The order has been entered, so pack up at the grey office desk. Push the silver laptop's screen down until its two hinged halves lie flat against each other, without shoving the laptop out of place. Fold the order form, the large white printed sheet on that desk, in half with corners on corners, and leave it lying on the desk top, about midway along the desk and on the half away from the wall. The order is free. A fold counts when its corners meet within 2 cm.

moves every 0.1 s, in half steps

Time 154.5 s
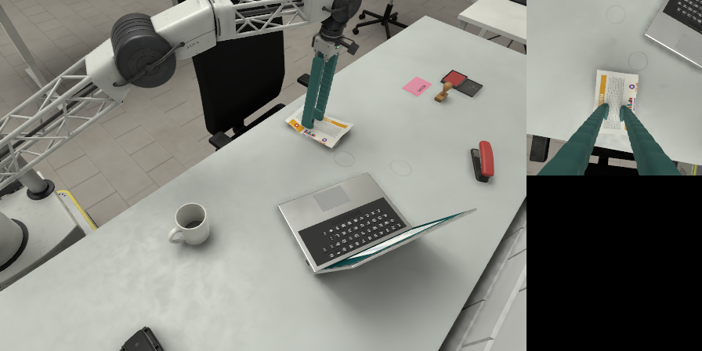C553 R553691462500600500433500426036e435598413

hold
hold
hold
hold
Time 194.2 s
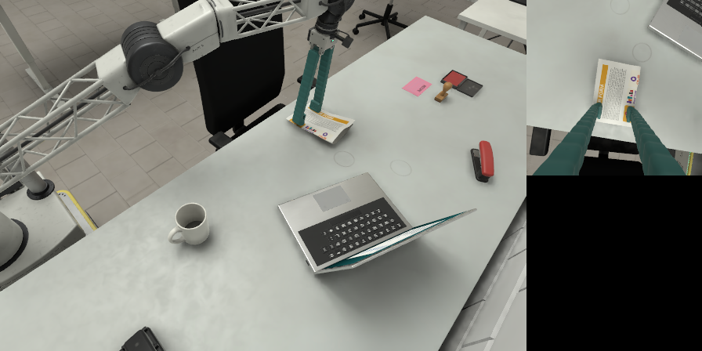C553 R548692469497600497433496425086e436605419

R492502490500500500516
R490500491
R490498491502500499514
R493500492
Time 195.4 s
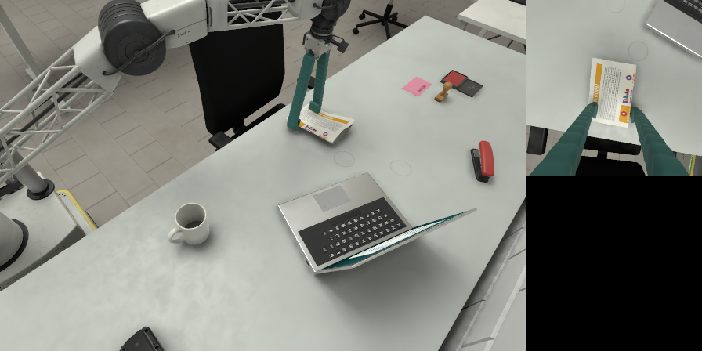C553 R546693467499600499433499425110e430592415

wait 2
R500498500502500499500
hold
R499496498501500497500
R500498500501500497500
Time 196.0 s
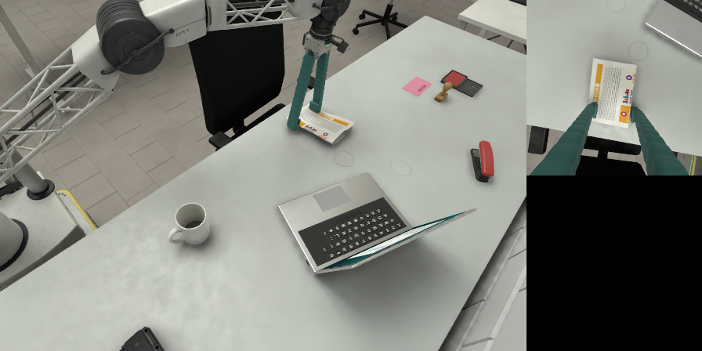C553 R546693467499600500433499425110e429590414

R500496500503500497500
R500498500
hold
R499496498502500499500
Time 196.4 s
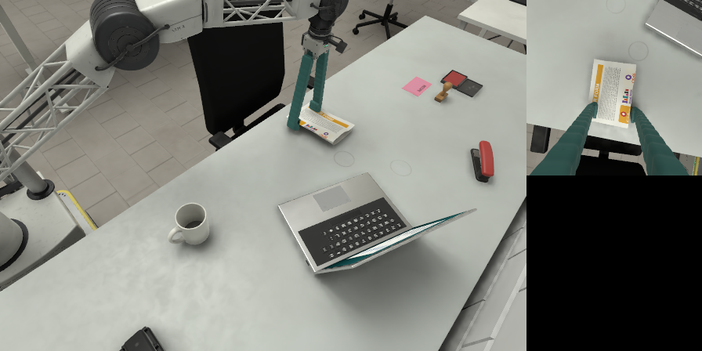C553 R546692467501600501433501425110e427587413

R499498498503500497500
R499496498
R500496500503500497500
R499498498
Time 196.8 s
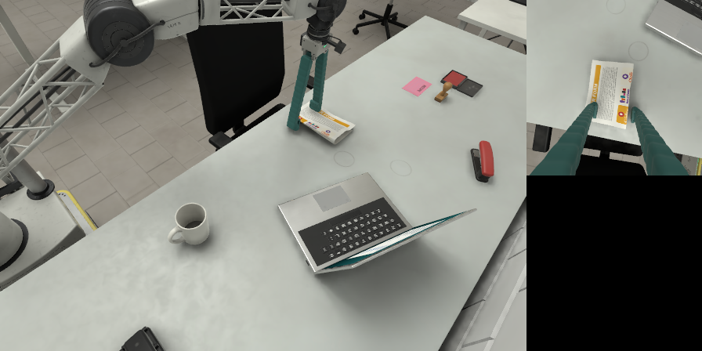C553 R546692467502600503433504425110e426584412

R499494498503500497500
R498496501503500497500
R498496501503500497500
R500496500503500497500
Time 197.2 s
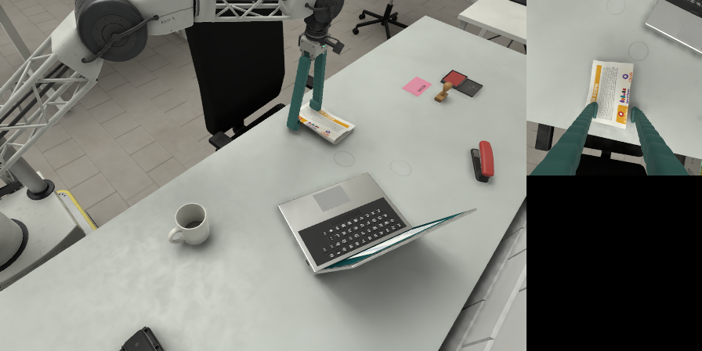C553 R546691467504600505434506426110e423580410

R499496498505500496500
R499492498505500496500
R497492499505500496500
R500496500507500495500
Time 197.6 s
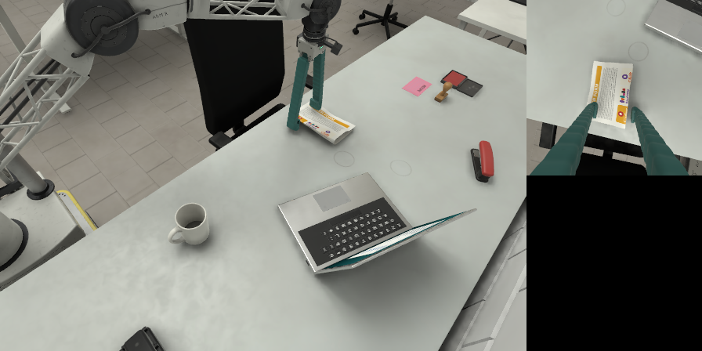C553 R546691467506600507434510426110e421575408

R499494498506500493500
R497490499508500493500
R498492501508500493500
R499492498510500492500
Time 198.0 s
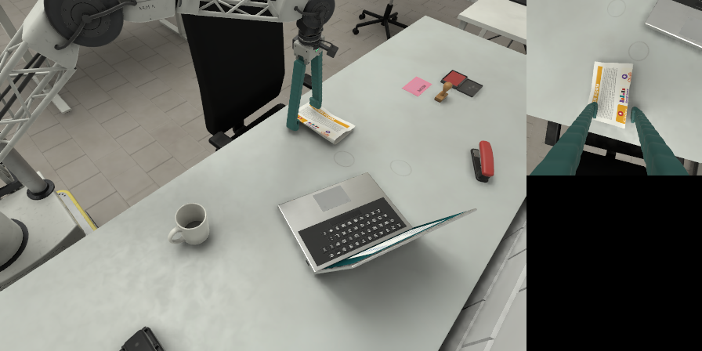C553 R545690467511599512434516426110e416568404

R497490499510500492500
R497488499512500491500
R499488498513500489500
R499488496513500489500
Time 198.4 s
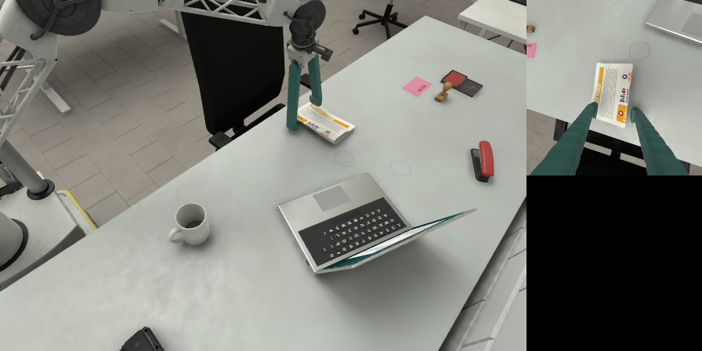C553 R545688467517597519436525428110e410559399

R497490497510500492500
hold
hold
hold
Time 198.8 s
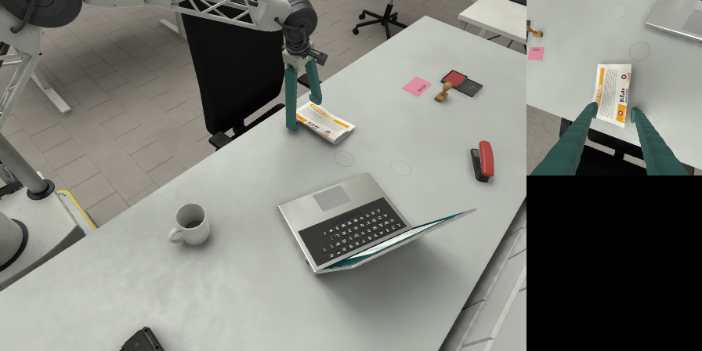C553 R545687466521595525437532430110e406555396

hold
R496470495
R491438486
R493410469497502499500
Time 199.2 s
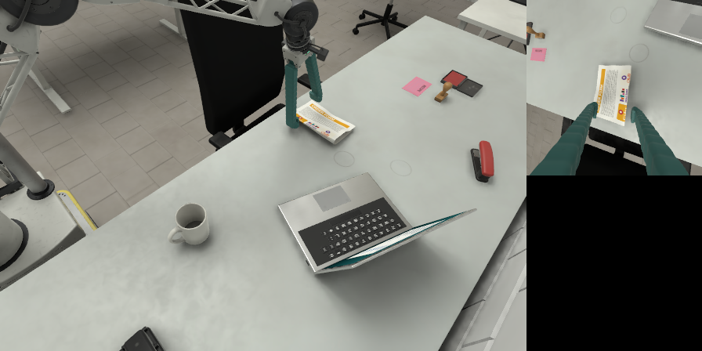C553 R545683466521595525437532430110e404553395

R501410451496502499460
R514420429494504500460
R526434409492506501460
R531442404492508501500
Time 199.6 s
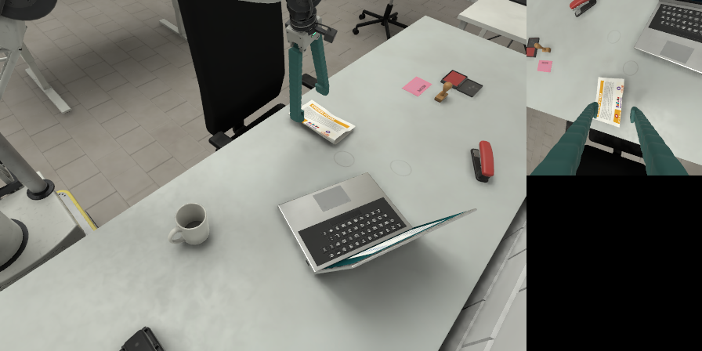C553 R547664451522595521435530430103e402549389

R532444401489508500460
R532444401489508500465
R534444400489508500500
R534446400489508500500
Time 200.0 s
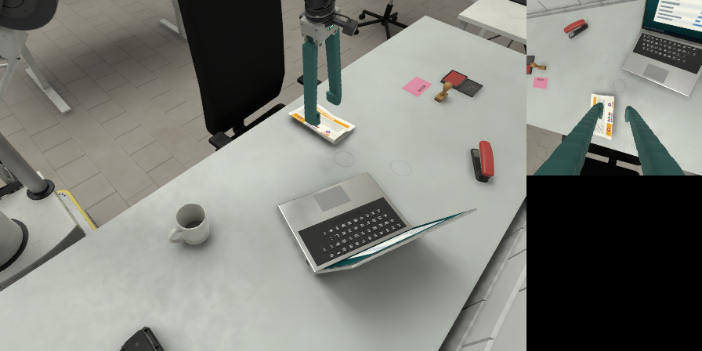C553 R553653430523596514431526432068e405550383

R532444401489508498500
R532446401487508498500
R532444401487508498500
R532448401489508500500
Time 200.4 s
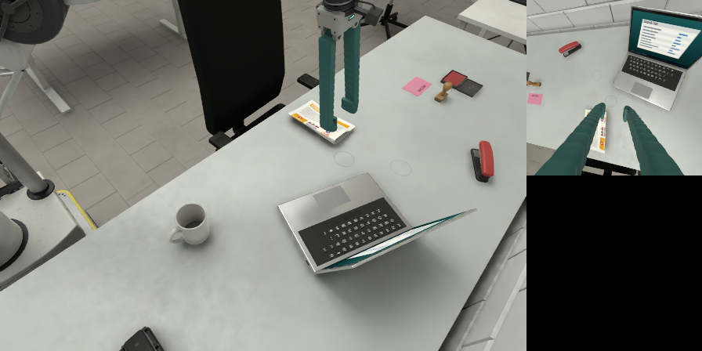C553 R560641410524597506428522434060e410553377

R531446399489508500500
R531448399489508498500
R531454397487508498500
R527454394487510498500
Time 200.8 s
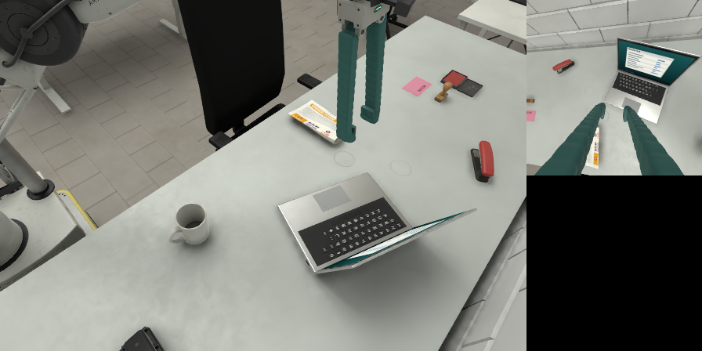C553 R566630389525597499425518437060e417559371

R527460392485510499500
R525462393485510499500
R523468389483512500500
R520476386483512500500
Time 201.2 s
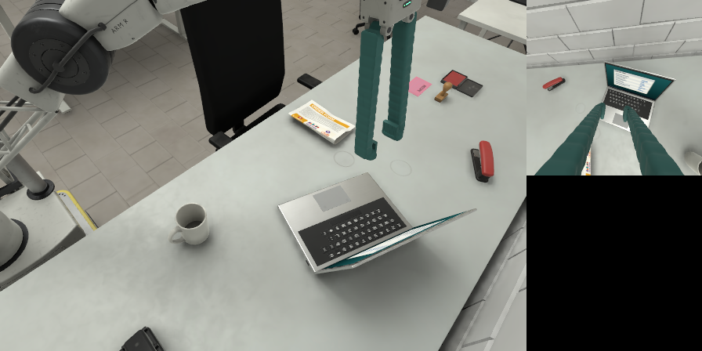C553 R571623369525596490421514440060e427569366

R518482385481514501500
R512488383481514501500
R511502383479514501500e553576487
R501502380477516500500e531546486
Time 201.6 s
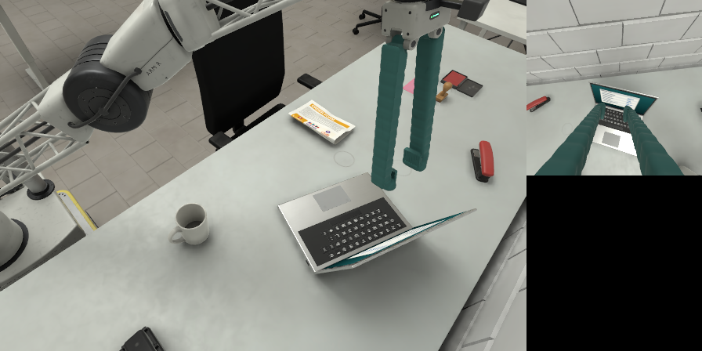C553 R574619342523594476415508447060e439585360

R503508386477516500500e517526487
R501510404481514501500e507510489
R500502419483512500500e518526491
R503500433485510499500
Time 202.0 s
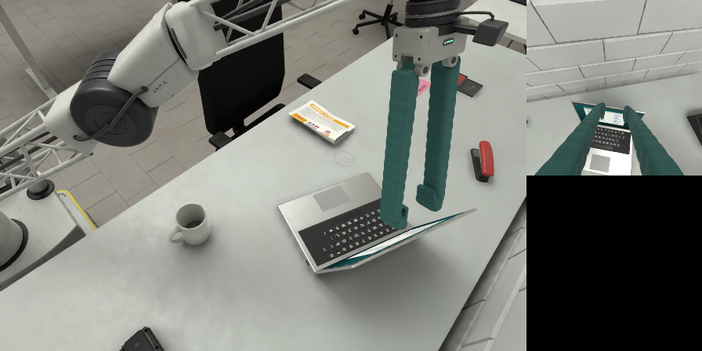C553 R574620321521591464411502455060e442589356

R504506447487508500500e503510497
R499502462e495492498
R499500481494502500500e496494499
Re499498503
